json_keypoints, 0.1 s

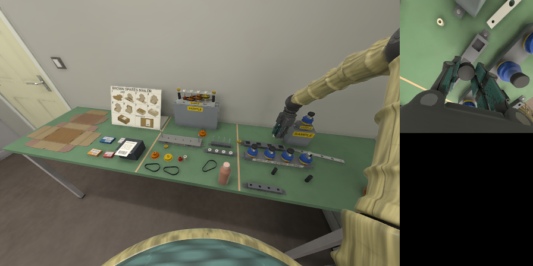R 780 -560 998, 1 0 -100, -100 -9 -1, 34. Base. Camera 135 -5 1576, 76 -4 -65, -5 -100 0
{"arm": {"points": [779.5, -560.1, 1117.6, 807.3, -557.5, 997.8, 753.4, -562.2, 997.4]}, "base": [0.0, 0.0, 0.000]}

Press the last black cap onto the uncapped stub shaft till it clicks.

{"arm": {"points": [736.7, -593.9, 1123.4, 746.6, -592.9, 1003.4, 726.7, -594.6, 1003.4]}}
